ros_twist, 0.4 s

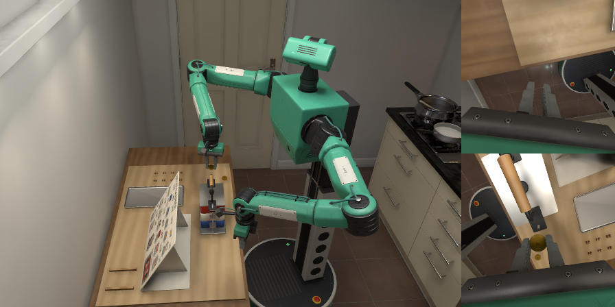R 449 -72 256, 0 -1 -100, 93 -37 0, 26. L 439 397 242, 0 0 -100, -55 -83 0, 14. Base. Camera 760 1292 1308, -23 -79 -57, -96 27 2

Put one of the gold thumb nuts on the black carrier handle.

right_twist: {linear: {x: 0.001, y: -0.003, z: -0.098}, angular: {x: 0.02, y: 0.00, z: 0.00}}
right_gripper: {position: 0.000}
left_twist: {linear: {x: 0.000, y: 0.000, z: 0.000}, angular: {x: 0.00, y: 0.00, z: 0.00}}
left_gripper: {position: 0.014}
cmd_vel: {linear: {x: 0.000, y: 0.000}, angular: {z: 0.000}}
